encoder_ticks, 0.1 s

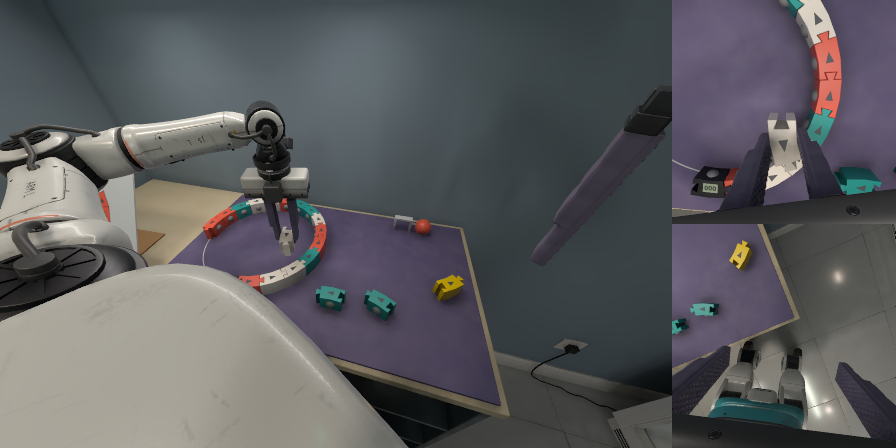R joints 135 18 -98 90 -47 97 -108, 371 -42 336, 0 0 -100, 0 -100 0, 128. L joints 75 94 -69 120 -86 95 72, 326 438 114, 0 0 -100, 71 -70 0, 32. Torso joints 390. Base. Head 46 40. Camera 129 61 489, 53 55 -64, 72 -70 0
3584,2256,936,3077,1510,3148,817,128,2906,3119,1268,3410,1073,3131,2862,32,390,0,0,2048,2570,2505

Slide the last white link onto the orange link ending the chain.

3585,2255,936,3076,1510,3148,818,128,2944,3224,1215,3380,1078,3119,2738,21,390,0,0,2048,2570,2505
